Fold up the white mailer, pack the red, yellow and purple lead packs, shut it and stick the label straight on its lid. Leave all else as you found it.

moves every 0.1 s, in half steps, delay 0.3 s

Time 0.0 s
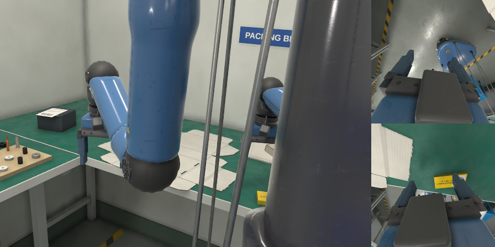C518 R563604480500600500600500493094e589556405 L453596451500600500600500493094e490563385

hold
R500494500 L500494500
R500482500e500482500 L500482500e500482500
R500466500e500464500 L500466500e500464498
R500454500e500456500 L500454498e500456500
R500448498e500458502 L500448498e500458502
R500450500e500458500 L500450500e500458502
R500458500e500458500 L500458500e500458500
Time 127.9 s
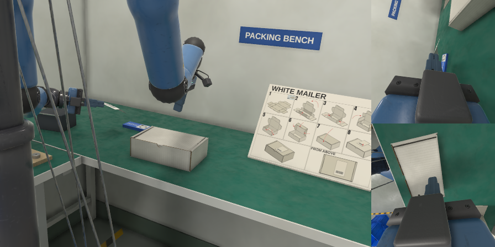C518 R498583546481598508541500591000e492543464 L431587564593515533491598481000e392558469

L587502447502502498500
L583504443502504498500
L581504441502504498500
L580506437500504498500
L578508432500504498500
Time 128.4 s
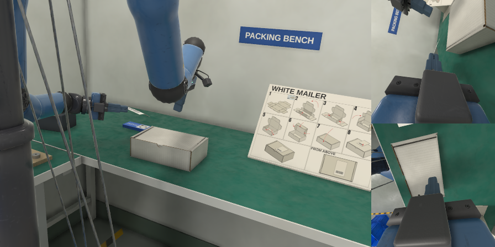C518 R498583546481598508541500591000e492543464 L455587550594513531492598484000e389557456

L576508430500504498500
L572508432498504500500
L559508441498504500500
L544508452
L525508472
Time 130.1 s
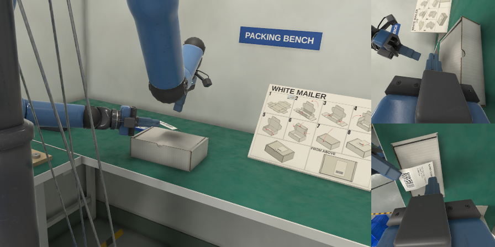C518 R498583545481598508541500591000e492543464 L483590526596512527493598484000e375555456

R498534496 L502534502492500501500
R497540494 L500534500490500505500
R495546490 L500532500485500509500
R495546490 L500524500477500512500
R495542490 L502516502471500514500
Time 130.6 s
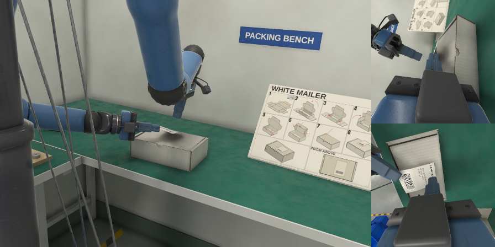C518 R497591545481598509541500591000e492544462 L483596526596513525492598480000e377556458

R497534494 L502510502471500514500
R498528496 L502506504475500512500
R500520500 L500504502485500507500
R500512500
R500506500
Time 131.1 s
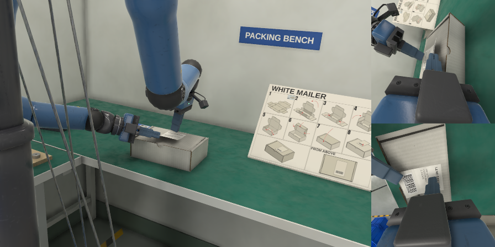C518 R496603543481598509541500591000e491546459 L484601526593529520481589458000e379556459

R500504498
hold
hold
L500498500500500500514
hold
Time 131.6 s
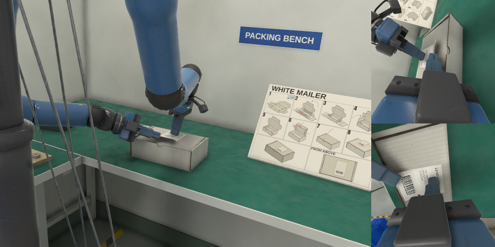C518 R496605543481598509541500591000e491546459 L484602527593532519480587455000e379556459

L500496500
L500494500
L496490500
R500506500 L490490495
L477488492
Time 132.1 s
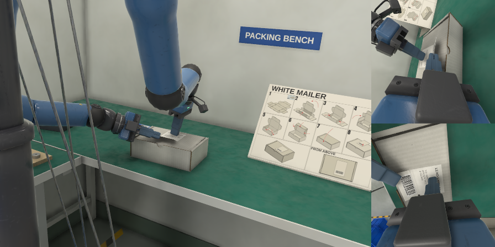C518 R496605542481598509541500591000e491546459 L484601527593532519480587455006e379556459

R500504500 L464484493
R498494496 L453480492
R495486488 L443474491
R485490469 L441458489
R478504454 L447448487
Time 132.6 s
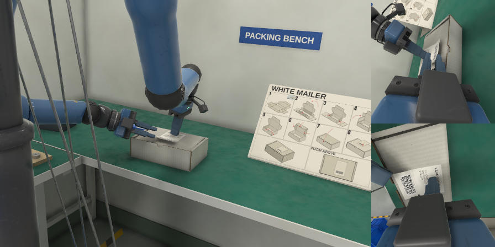C518 R496605542481598509541500591000e491546459 L477598525593532519480587455014e376555452

R485510467 L469466491500500500500
R495512488 L490488497
R500510500
hold
R500494498
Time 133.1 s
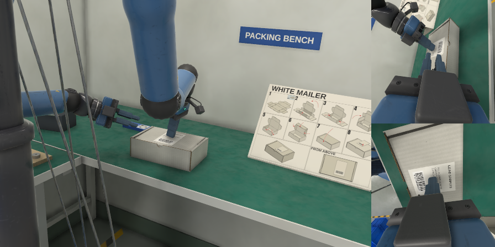C518 R493605535481598509542500591000e489550451 L465588522593532519479587455014e376551442

R495482490
R485488465
R476506448
R483514462
R493512485
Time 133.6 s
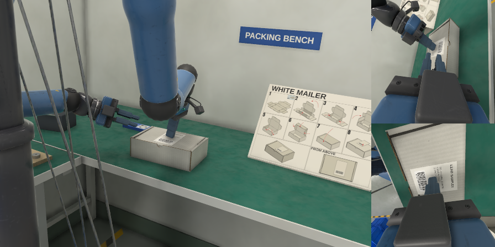C518 R492603533481598509541500591000e488552447 L465589523593532519480587455014e376551442

R498510500
R500510502
hold
hold
R500498502500500500540 L500492502500500500540
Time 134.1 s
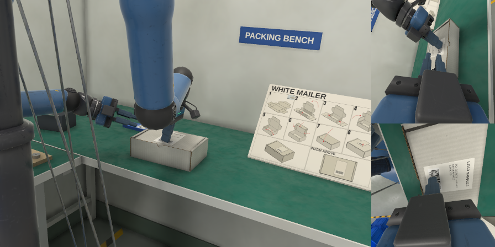C518 R489606526481598509542500591000e487554442 L465588522593532519480587455014e376551442

R500488502500500500540 L500482502500500500540
R502474502500500500540 L500478500500500500540
R500462500500500500540 L500476498500500500540
R500456500502500500540 L500474498500500500540
R500454498500500500540 L500476500500500500532
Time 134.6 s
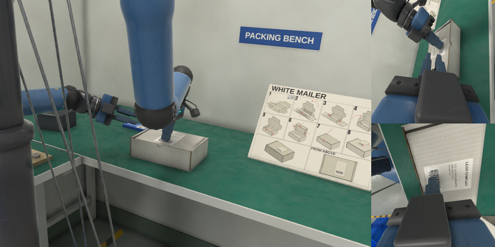C518 R489603526481598508542500591002e487554443 L465585523593532519480587455014e375551441

R500462498500500500529 L500480500
R500472502 L500486502
R500484502
L502498500
hold
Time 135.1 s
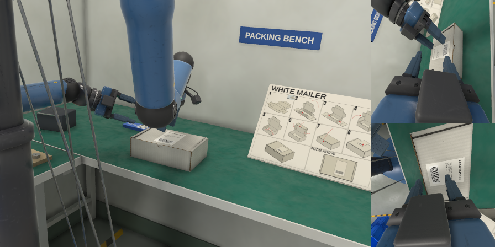C518 R489592526481598509542499591060e487553444 L465580523593532519479587455060e375551440

hold
hold
hold
hold
hold
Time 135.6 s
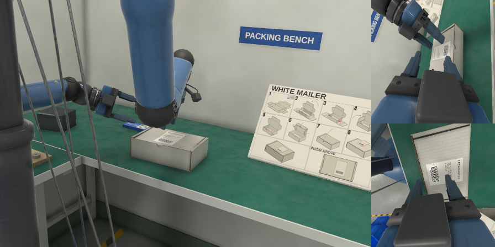C518 R489592526481598509542499591060e487553444 L465579523593532519480587455060e375551441

hold
hold
hold
hold
hold
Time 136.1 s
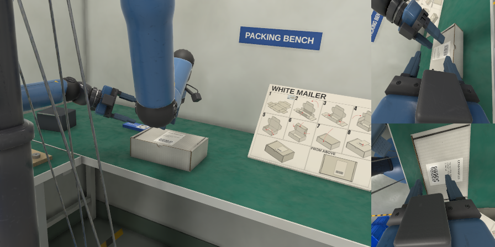C518 R489592526481598509542499591060e487553444 L465580523593532519480587455060e375551441

done
